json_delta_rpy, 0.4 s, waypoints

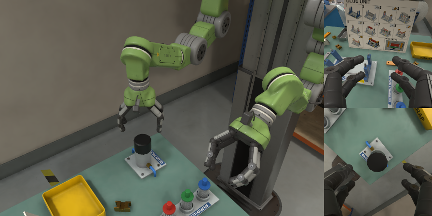R 508 -109 1034, 0 0 -100, 70 -72 0, 97, tips 18 -57 147, 18 57 147, -18 57 147, -18 -57 147. L 535 224 1115, 82 1 -58, 1 -100 0, 54, tips 18 35 147, 18 -35 146, -18 -35 146, -18 35 146. Base. Camera 965 468 1679, -54 -57 -62, -73 69 0

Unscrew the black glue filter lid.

{"right": {"position": {"x": -3.7, "y": -0.4, "z": 1.5}, "rotation": {"roll": 0.0, "pitch": -0.1, "yaw": 0.0}, "grip": 0.78, "index": {"index_x": 0.0, "index_y": 0.4, "index_z": 0.0}, "middle": {"middle_x": 0.0, "middle_y": 0.4, "middle_z": 0.0}, "ring": {"ring_x": 0.0, "ring_y": -0.4, "ring_z": 0.0}}, "left": {"position": {"x": -3.8, "y": -0.4, "z": 2.1}, "rotation": {"roll": 0.1, "pitch": -0.2, "yaw": 0.0}, "grip": 0.43, "thumb": {"thumb_x": 0.0, "thumb_y": 0.2, "thumb_z": 0.0}, "index": {"index_x": 0.0, "index_y": -0.4, "index_z": 0.0}, "middle": {"middle_x": 0.0, "middle_y": -0.4, "middle_z": 0.0}, "ring": {"ring_x": 0.0, "ring_y": 0.4, "ring_z": 0.0}}, "base": {"forward": 10.1, "left": 1.0, "turn_left": 0.2}}
